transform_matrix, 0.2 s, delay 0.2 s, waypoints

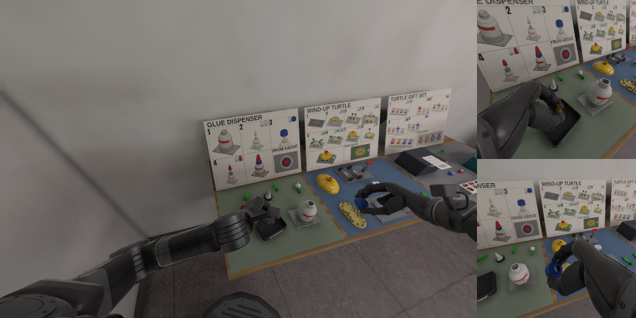R 439 -284 157, 7 56 -83, 99 -12 0, 30, tips 15 25 124, 24 70 125, 6 70 125, -10 43 56, -22 42 51. L 388 -23 68, 15 -57 -81, -96 -26 1, 7, tips 16 -35 125, 24 -56 126, 6 -58 126, -10 -42 59, -22 -40 53. Base. Camera 106 17 581, 72 17 -67, 22 -98 -2
right matrix: 0.097 0.993 0.068 0.439 0.821 -0.118 0.559 -0.284 0.563 0.002 -0.826 0.157; gripper: 0.030; thumb: 0.015 0.025 0.124; index: 0.024 0.070 0.125; middle: 0.006 0.070 0.125; ring: -0.010 0.043 0.056; little: -0.022 0.042 0.051
left matrix: 0.217 -0.965 0.149 0.388 -0.782 -0.263 -0.565 -0.023 0.585 0.006 -0.811 0.068; gripper: 0.007; thumb: 0.016 -0.035 0.125; index: 0.024 -0.056 0.126; middle: 0.006 -0.058 0.126; ring: -0.010 -0.042 0.059; little: -0.022 -0.040 0.053
base: 0.000 0.000 0.000

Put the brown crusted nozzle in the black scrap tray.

right matrix: 0.095 0.993 0.065 0.439 0.822 -0.115 0.557 -0.285 0.561 0.001 -0.828 0.157; gripper: 0.015; thumb: 0.018 0.055 0.113; index: 0.022 0.054 0.121; middle: 0.006 0.057 0.120; little: -0.022 0.042 0.050
left matrix: 0.217 -0.965 0.149 0.388 -0.782 -0.263 -0.565 -0.023 0.584 0.006 -0.812 0.041; gripper: 0.000; thumb: 0.017 -0.041 0.123; index: 0.023 -0.051 0.124; middle: 0.006 -0.056 0.125; little: -0.021 -0.040 0.053
base: 0.000 0.000 0.001
